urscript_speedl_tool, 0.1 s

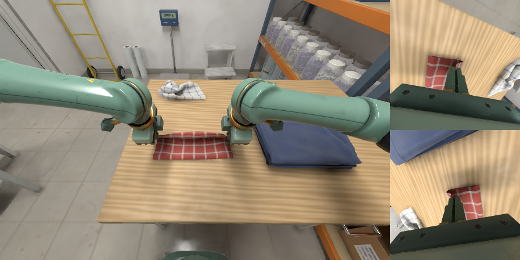R 119 383 299, -1 95 32, 0 32 -95, 3. L -136 385 301, 0 95 32, -2 -32 95, 3. Base. Head 0 50. Camera 1251, 0 77 64, 100 0 0

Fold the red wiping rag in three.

speedl(in_tool([-0.004, 0.101, 0.012, 0.24, 0.01, 0.02]), a=5) # right
rq_move(243) # right
speedl(in_tool([0.013, -0.094, 0.004, -0.21, 0.01, 0.00]), a=5) # left
rq_move(244) # left
set_base([0.000, 0.000, 0.00])
set_head([0.00, 0.00])
